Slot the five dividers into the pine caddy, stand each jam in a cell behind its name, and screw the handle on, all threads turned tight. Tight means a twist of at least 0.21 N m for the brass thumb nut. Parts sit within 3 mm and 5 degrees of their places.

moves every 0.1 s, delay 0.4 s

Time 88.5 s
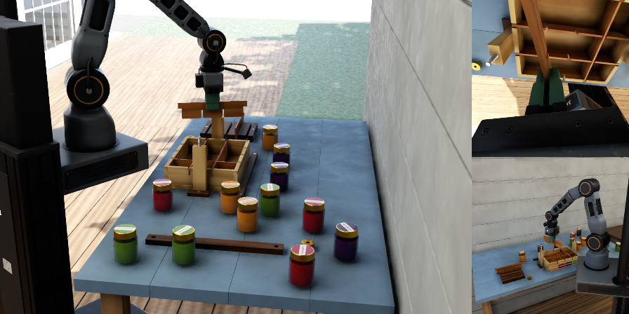C520 R485637695501600500509500400004e421534678

R499517498500506500500
hold
hold
hold
R500502500
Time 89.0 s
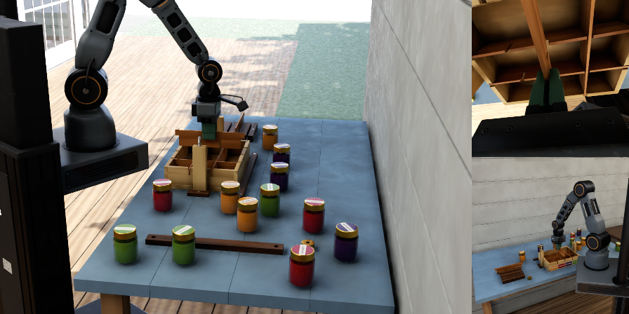C520 R484653687501600500486500401004e431538678

R500505500
R500510500
R500513500
R500516500
R500518500
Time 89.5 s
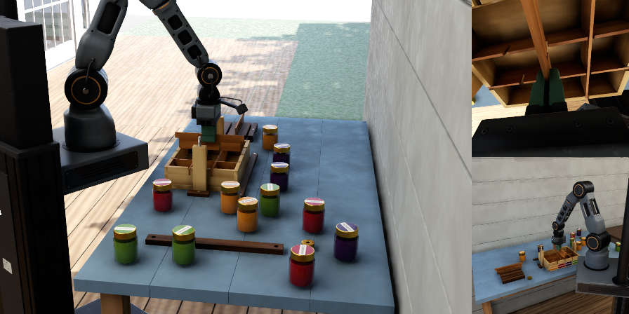C520 R484655687501600500485500401004e432538678

R500518500
R500518500
R500517500
R500516500500500500517
R500510500
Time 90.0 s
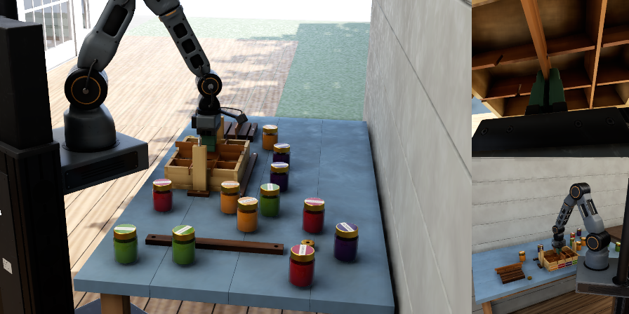C520 R484663687500600500486500401004e439542679

R500504500
hold
hold
hold
hold
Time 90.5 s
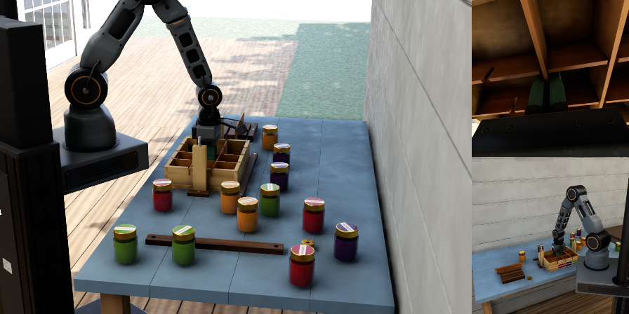C520 R484669687501600500486500401014e445545680

hold
R500489500
R500478500500499500500
R500466502500494499500
R501460505500488500500
R504455512500484500500
R506455520500482500500
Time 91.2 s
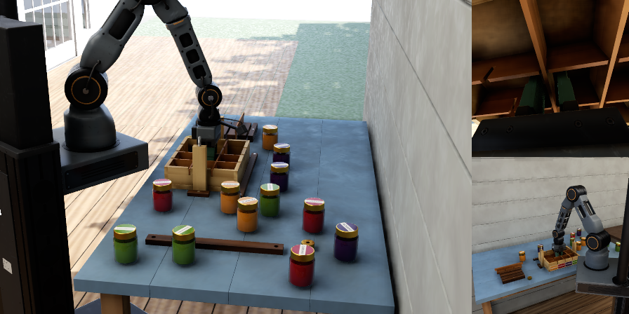C520 R484666687501600500486500401021e441543679

R508459531500481500500
R509466539500480501500
R511475546500480501500
R512482549500480500500
R512489552500481500500
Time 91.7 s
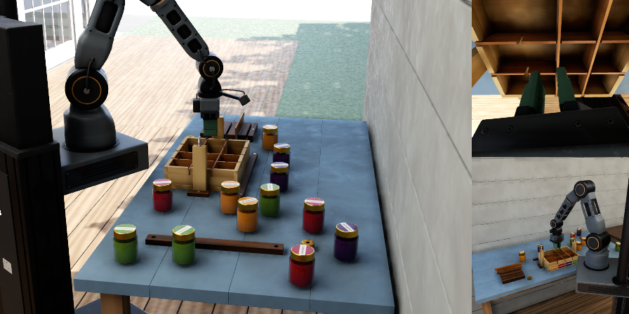C520 R485645693502600500510500401021e425536679

R512493553500481500500
R513497553500480501500
R513500552500480500500
R513502552501481500500
R513503552501481500500
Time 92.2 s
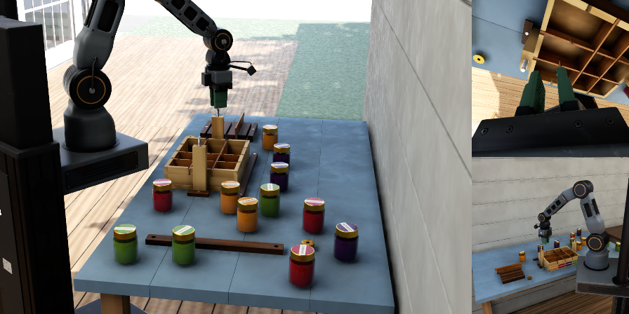C520 R491634718501600500544499410021e429538687

R513505553500481500500
R512508552500481500500
R512512552501480500500
R512517550501480500500
R512524547501481500500
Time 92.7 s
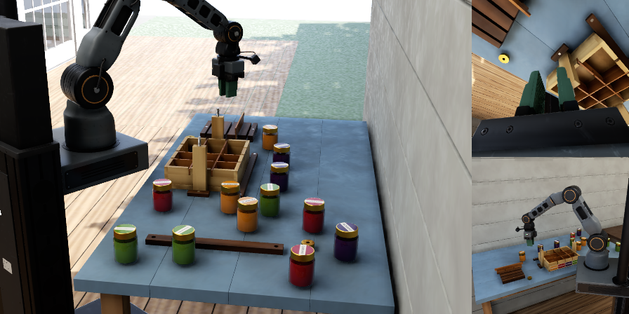C520 R498634744500600500572499431021e439547701

R510531542500481500500
R508538534500481500500
R506543525501482500500
R504540514501485499500
R502531506501489499500
